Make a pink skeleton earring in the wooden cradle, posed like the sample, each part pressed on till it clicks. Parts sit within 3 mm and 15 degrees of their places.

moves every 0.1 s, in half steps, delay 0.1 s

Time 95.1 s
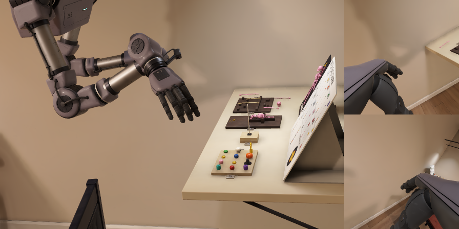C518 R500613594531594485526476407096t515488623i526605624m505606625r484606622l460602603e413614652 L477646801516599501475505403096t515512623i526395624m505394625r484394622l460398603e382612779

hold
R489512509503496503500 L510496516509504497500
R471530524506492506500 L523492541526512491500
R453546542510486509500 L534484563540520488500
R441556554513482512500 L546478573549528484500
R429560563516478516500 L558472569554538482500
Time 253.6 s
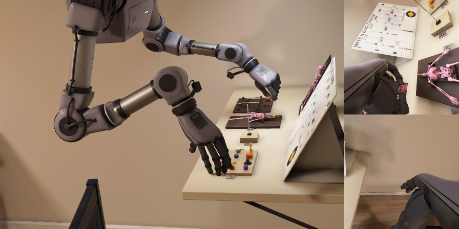C518 R511639577498597524568519430096t515488623i526605624m505606625r484606622l460602603e423616606 L581660749537592513456505590005t516469608i522441609m505455563r488458556l472461551e478596782

L491510457503542541500
L493514458500540540500
L494520462497536535500
L494528468499530527500
L495530475498522518500
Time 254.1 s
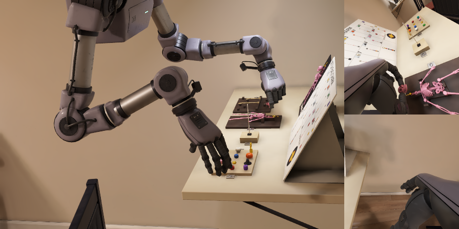C518 R511639577498597524568519430096t515488623i526605624m505606625r484606622l460602603e423616606 L578664737509599505493495600005t516469608i522441609m505455563r488458556l472461551e496605767

L497528482499514510500
L498516493501506504500
hold
hold
hold
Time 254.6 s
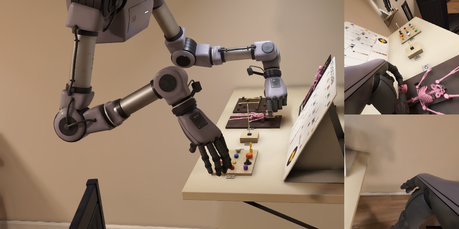C518 R511639577498597524569519430096t515488623i526605624m505606625r484606622l460602603e423616606 L577670733501600504505496600005t516469608i522441609m505455563r488458556l472461551e502608758

L499502515
L496504526
L496504526
L497506516
L499506508
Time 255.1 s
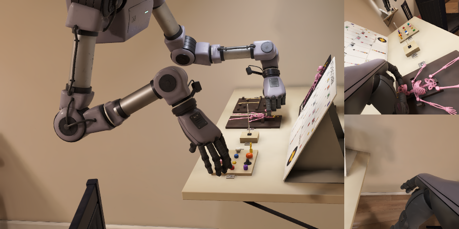C518 R511639577498597524569519430096t515488623i526605624m505606625r484606622l460602603e423616606 L576670738501600504505496600005t516469608i522441609m505455563r488458556l472461551e502607761

L499506504
hold
hold
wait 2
L499500497
hold
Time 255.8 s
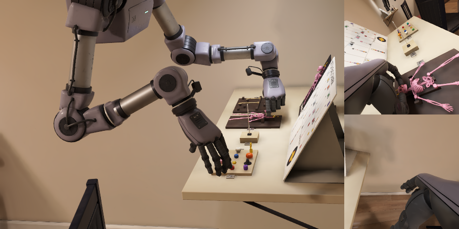C518 R511639577498597524569519430096t515488623i526605624m505606625r484606622l460602603e423616606 L576671738501600504505496600005t516469608i522441609m505455563r488458556l472461551e502607761

hold
hold
L502502501
L501504503
L499504502500502500500
hold
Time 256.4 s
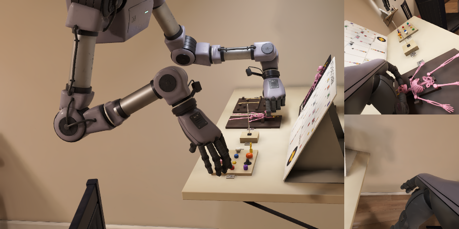C518 R511639577498597524569519430096t515488623i526605624m505606625r484606622l460602603e423616606 L576672738501600504505496600005t516469608i522441609m505455563r488458556l472461551e502607761

L500502500
hold
L500502500
L500504500
hold
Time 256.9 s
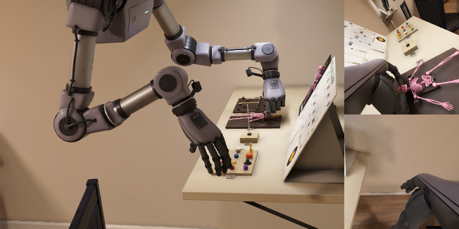C518 R511639577498597524569519430096t515488623i526605624m505606625r484606622l460602603e423616606 L576672738501600504506496600005t516469608i522441609m505455563r488458556l472461551e502607760

hold
hold
Lt500498499i500502499r500499500
Lt500500499i500501500r500500501
Lt500501500i500499500r500501500
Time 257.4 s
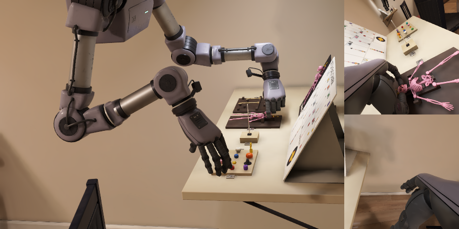C518 R511639577498597524569519430096t515488623i526605624m505606625r484606622l460602603e423616606 L576673738501600504506496600006t515469608i522441609m505455563r488458556l472461551e502607760

Lr500501500
Lt500501500i500499500
Lt500502500i500499500
Lt501506500i501494500m500500501
Lt501504501i501493500m500501505r500501504l500501504
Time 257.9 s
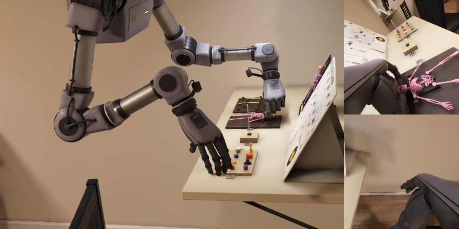C518 R511639577498597524569519430096t515488623i526605624m505606625r484606622l460602603e423616606 L576673738501600504506496600008t515471608i522440609m505455563r488459556l472461551e502607760

Lt500502501i500495500m500500506r500501505
Lm500500506r500500507l500501505
Lm500500506r500500506l500501504
Lm500501505l500501504
hold
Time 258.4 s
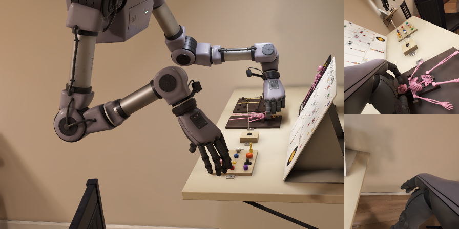C518 R511639577498597524569519430096t515488623i526605624m505606625r484606622l460602603e423616606 L576673738501600504506496600015t515474609i523433609m505456571r489459564l473462557e502607760

hold
L500492500
L500484500
L499478502
L500474500
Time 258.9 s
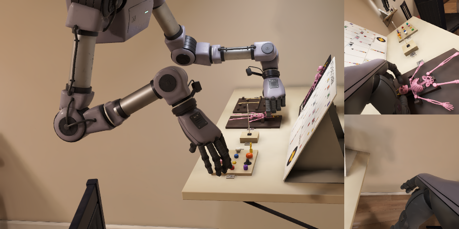C518 R511639577498597524569519430096t515488623i526605624m505606625r484606622l460602603e423616606 L576671738501600505506495600015t515474609i523433609m505457574r489460565l473463559e502607761

L500472500
L500472500497500501500
L501468503485500501500
L501464504470502501500
L501458509461504502500
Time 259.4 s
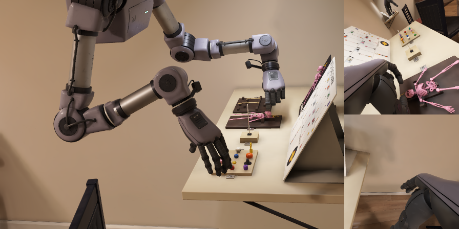C518 R511639576498597524569519430096t515488623i526605624m505606625r484606622l460602603e423616606 L576663738500600500506500600015t515474609i523433609m505457574r489460565l473463559e501604766

L501458509458504505500
L503462505463502505500
L503474505474500502500
L501488503485500501500
hold
